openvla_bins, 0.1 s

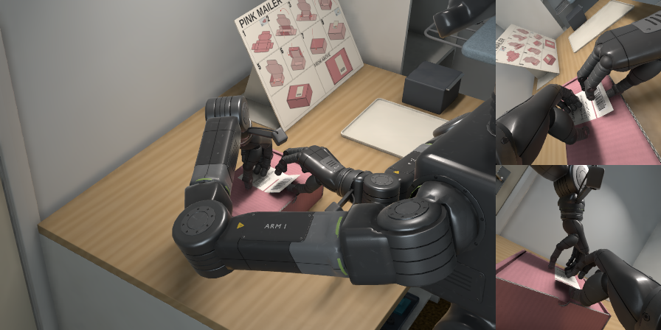R 81 26 1559, -57 28 77, -45 -89 -1, 24, tips 15 26 124, 24 65 125, 6 65 126, -10 41 66, -22 39 59. L 16 24 1580, -4 84 55, -46 47 -75, 41, tips 15 -18 124, 21 -74 125, 4 -75 125, -12 -76 121, -27 -78 109. Base. Camera 1044, 0 -81 -59

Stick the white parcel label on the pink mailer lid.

132 130 126 128 127 127 58 128 129 128 128 128 128 128 128 128 128 128 128 128 128 128 128 128 128 128 128 128 126 128 128 128 128 128 128 128 128 129 128 128 128 128 128 128 128 128 128
